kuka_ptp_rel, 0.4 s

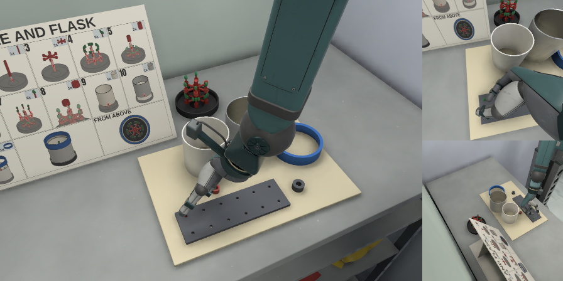R joints -34 58 115 -17 91, 457 304 46, -5 69 -73, 64 -54 -55, 12, tips 21 12 125, 20 38 112, 5 40 64. Torso joints 817. Base. Camera 131 447 573, 61 -34 -72, -50 -87 -1

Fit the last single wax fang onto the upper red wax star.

PTP_REL {A1 0.01, A2 2.99, A3 -15.15, A4 30.94, A5 0.10}
